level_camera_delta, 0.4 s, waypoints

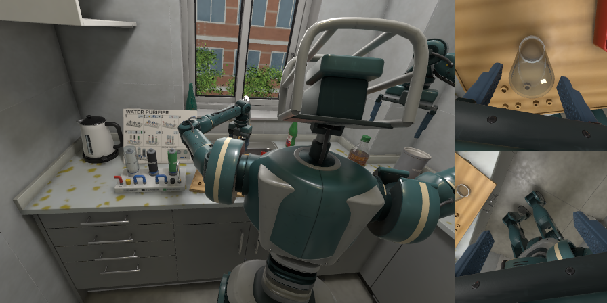R 522 227 603, 0 100 0, 74 0 -67, 110. L 90 528 979, -1 100 0, 89 1 -46, 76. Base. Camera 686, 3 50 87, 100 -7 0

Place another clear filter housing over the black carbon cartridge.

L500513500500500500500 B500500500
